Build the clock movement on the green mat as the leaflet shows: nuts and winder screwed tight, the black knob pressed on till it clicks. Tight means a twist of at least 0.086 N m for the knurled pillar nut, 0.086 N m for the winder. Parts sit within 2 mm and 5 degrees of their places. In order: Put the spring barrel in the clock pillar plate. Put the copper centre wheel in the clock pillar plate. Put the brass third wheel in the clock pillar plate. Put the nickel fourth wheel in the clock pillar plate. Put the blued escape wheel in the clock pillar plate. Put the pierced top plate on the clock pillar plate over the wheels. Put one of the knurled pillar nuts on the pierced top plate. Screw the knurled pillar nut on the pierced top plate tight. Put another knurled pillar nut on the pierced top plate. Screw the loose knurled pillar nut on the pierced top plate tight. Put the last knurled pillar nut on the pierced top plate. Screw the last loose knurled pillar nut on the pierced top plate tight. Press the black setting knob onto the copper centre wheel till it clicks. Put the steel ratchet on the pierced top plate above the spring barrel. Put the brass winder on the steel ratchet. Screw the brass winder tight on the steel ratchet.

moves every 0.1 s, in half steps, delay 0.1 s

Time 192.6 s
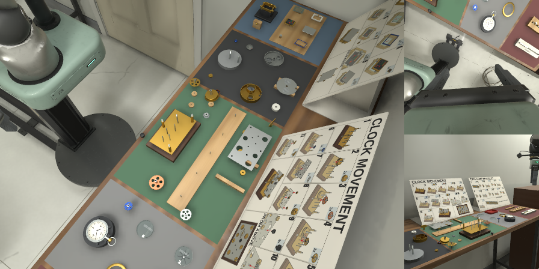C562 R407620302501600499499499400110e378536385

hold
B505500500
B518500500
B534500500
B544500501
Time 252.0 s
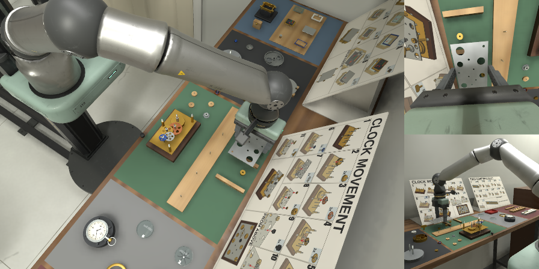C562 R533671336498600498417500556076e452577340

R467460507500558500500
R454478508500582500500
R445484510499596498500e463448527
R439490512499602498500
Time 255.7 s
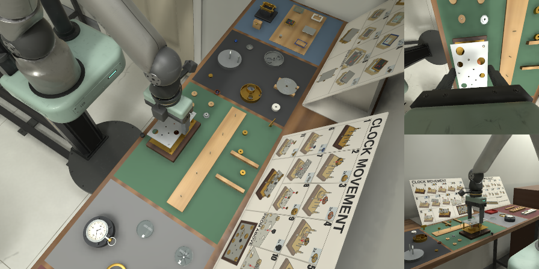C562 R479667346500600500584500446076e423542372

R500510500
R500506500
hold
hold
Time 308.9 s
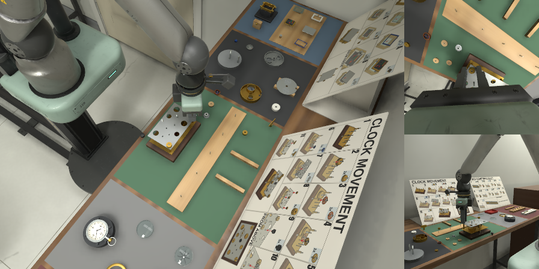C562 R492667354500600500505500400022e431545375

R500500500500432500500e493500479
R500500500500402500500
R501500498500390500500
R500500500500386500500
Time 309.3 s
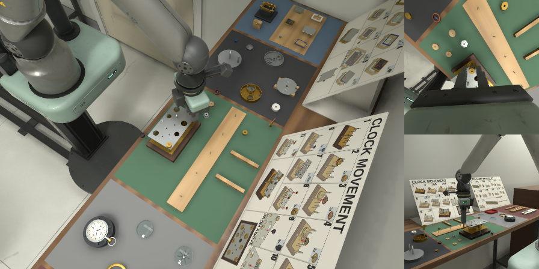C562 R492667354500600500561500420022e430545371

R500500500502386501500
R500500500502386501500
R500500500500388500500
R500500500500388500500e490504468
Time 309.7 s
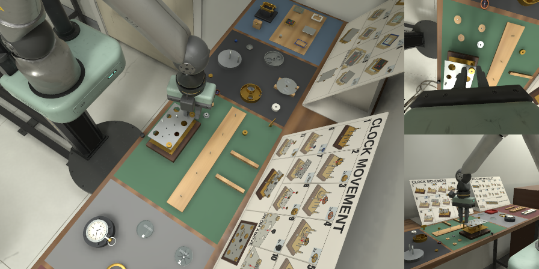C562 R492667354500600500599500485022e429545367

R500500500502386501500
R501500498502386501500
R500500500500388500500
R500500500500388500500
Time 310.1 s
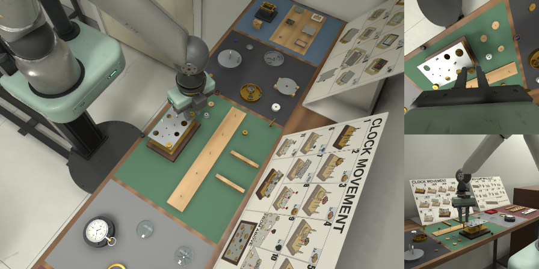C562 R492667354500600500568500574022e426547359

R500500500500386500500e487512463
R500500500500386500500
R500500500502388501500
R501500502502388501500
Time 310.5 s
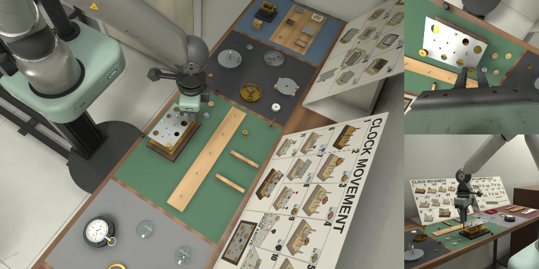C562 R492667354500600500487500599022e424550351

R500502500500386500500
R500500500500386500500e488520453
R501500498500388500500
R501500498500388500500
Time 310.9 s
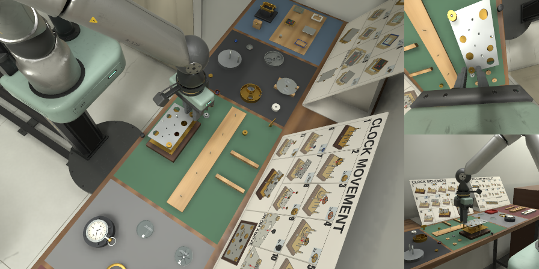C562 R492667354500600500416500554022e421554341

R500500500500388500500
R500502500500388500500e489534449
R500502500502386501500
R500500500502392501500
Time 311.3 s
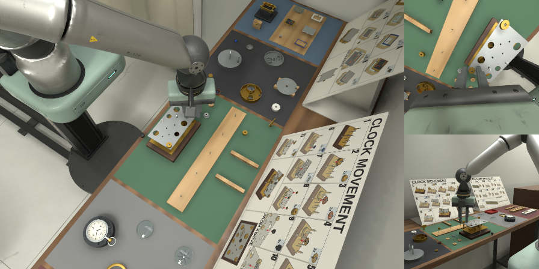C562 R492667354500600500404500470022e419561330

R500500500501422498500
R500500500501454498478
R500500500500478500500
hold
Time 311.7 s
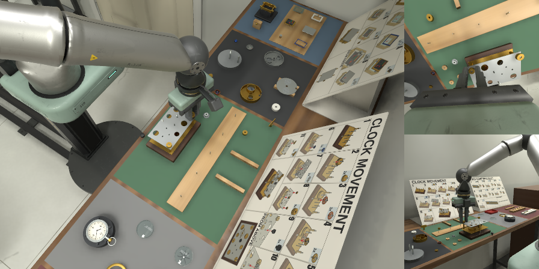C562 R492667354500600500431500428014e418565326

hold
hold
hold
R500500500500514500500
R500500500500534500500
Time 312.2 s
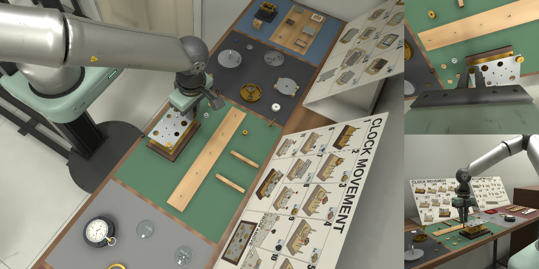C562 R492667354500600500430500429013e418564326

R500500500500568500500e506478524
R500500500500598500500
R500500500500610500500
R500500500499614502500
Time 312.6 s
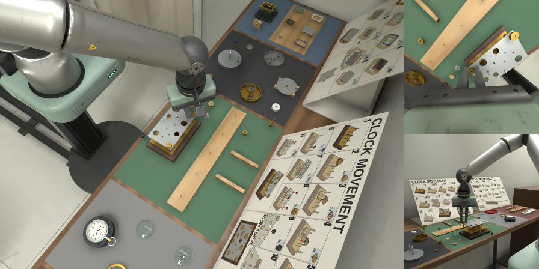C562 R492667354500600500403500477013e419560331

R500500500499614502500e512472547
R502500501500614500500
R502500501498612499500
R502500501498612501500
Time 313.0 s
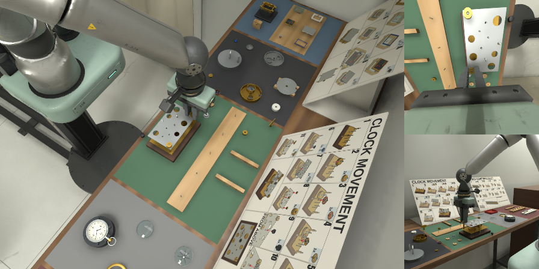C562 R492667354500600500427500568013e422552345

R502500501500614500500e510484538
R502500501500614500500
R502500501500612500500
R502500501498612499500
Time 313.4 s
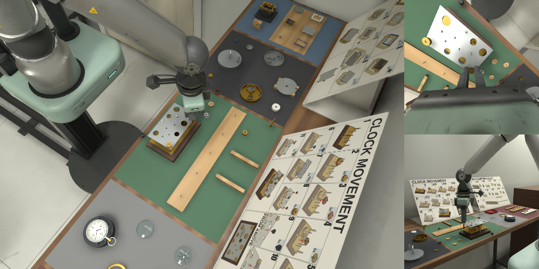C562 R492667354499600500495500600013e424549351

R502500501498614499500
R502500499500614500500e509492527
R502500499500612500500
R502500499498612499500
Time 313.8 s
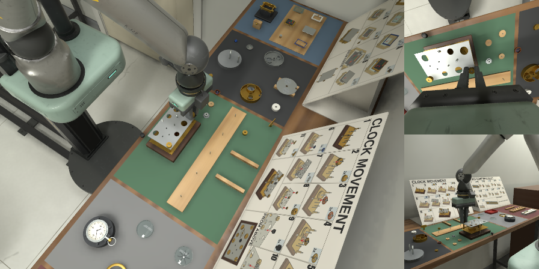C562 R492667354500600500573500568013e426547359

R502500499498614499500
R501500498500614500500
R501500498500612500500e506498522
R501500498498612501500
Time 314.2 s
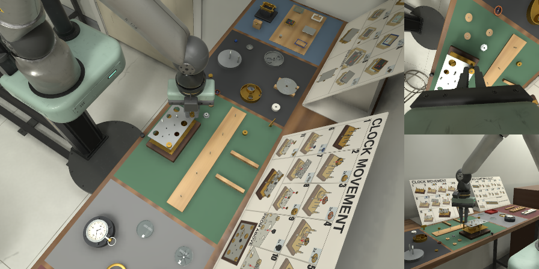C562 R492667354500600500599500488013e428545366

R501500498498614501500
R501500498500614500500
R501500498500612500500
R500500500498608499500
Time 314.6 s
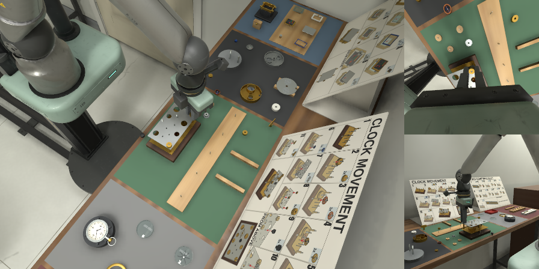C562 R492667354500600500555500416013e430545371

R500500500498580499500e503500511
R500500500500546500514
R500500500500522500508
hold
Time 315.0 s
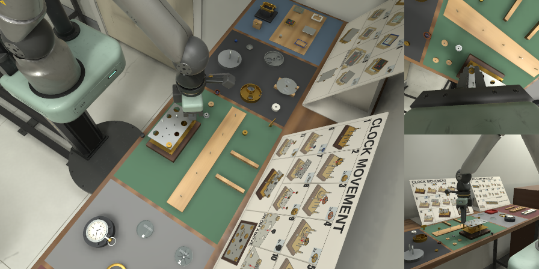C562 R492667354500600500505500400026e431545374

hold
hold
hold
R498500499500480500500
R498500499500456500500
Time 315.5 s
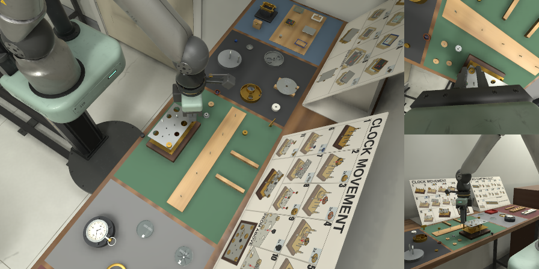C562 R492667354500600500510500401021e431545374

R500500500500426500500
R500500500500398500500
R500500500500386500500
R500502500500384500500
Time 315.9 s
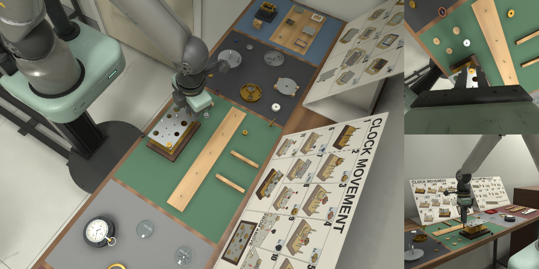C562 R492667354500600500565500424021e430545372

R500502500500384500500
R500500500500382500500e492504469
R500500500500384500500
R501500498500384500500
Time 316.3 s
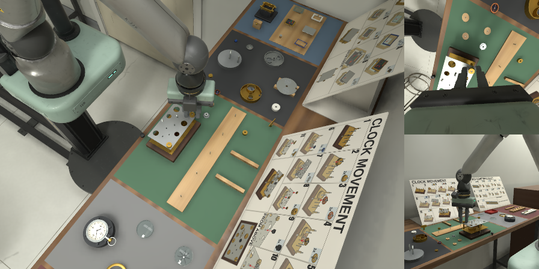C562 R492667354500600500599500514021e428546364

R500500500499384502500
R500500500499384502500
R500500500502382501500e488510461
R498500499502384501500
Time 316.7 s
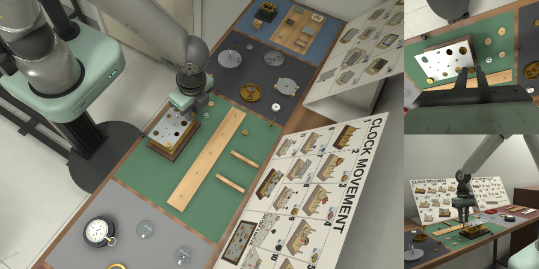C562 R492667354500600499560501580021e427547360

R498500499500384500500
R499502502500384500500
R500500500500384500500e489516456
R501500498500388500500
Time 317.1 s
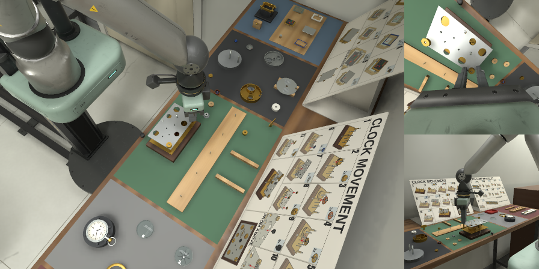C562 R492667354500600500475500597021e424549352

R500500500500414500500
R502500501500446500479
R500500500500474500500
hold
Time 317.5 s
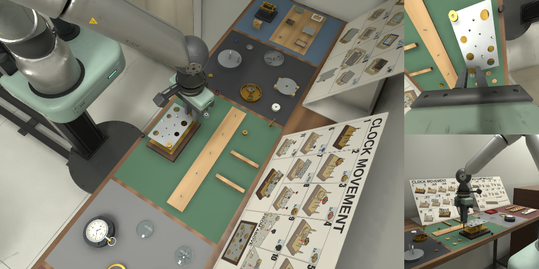C562 R492667354500600500427500568014e422552345

hold
hold
hold
R500500500500516500500
R500500500500538500500
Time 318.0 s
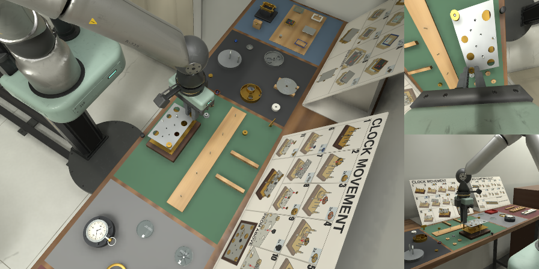C562 R492667354500600500427500569013e422552344

R500502500500572500500
R500502500500602500500
R500502500500614500500
R500502500500616500500e509490534
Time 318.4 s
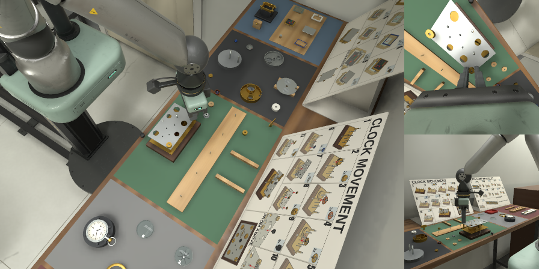C562 R492667354500600500480500598013e424549350

R500502500500618500500
R498502499500618500500
R500502500500616500500
R500502500500616500500
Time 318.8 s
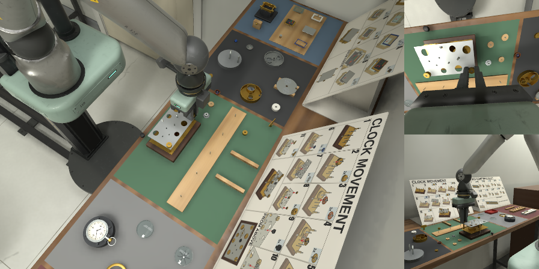C562 R492667354500600500565500576013e426547358

R500502500500616500500
R498502499500616500500e508496523
R498502499499616502500
R498502499499618502500
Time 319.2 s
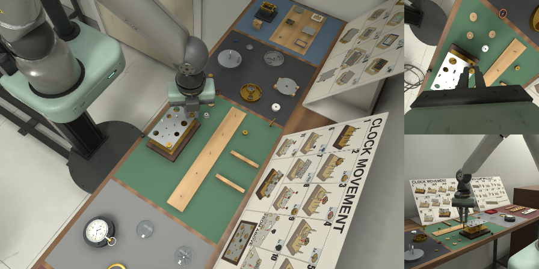C562 R492667354500600500600500497013e428546365

R500502500500618500500
R500502500500616500500
R498502499499616502500
R498502499499612502500e507500519
